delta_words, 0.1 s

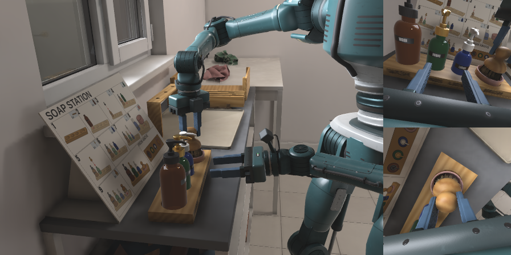R -20 369 945, -1 100 0, 83 1 56, 36. L 45 404 793, -98 12 17, 17 -2 99, 58. Base. Camera 1315, -2 35 94, 100 5 0

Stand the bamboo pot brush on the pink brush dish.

R down 16 close 35 L right 0
